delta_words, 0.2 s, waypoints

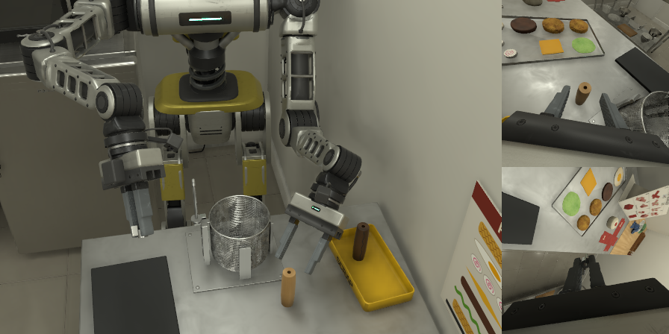R -174 733 696, 18 71 -68, 71 -58 -41, 14. L 86 935 803, -45 63 -63, -82 0 57, 56. Camera 1891, 0 65 76, 100 0 0

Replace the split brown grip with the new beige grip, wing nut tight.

R right 0 close 14 L left 10 down 32 near 16 tipaway 0 close 11
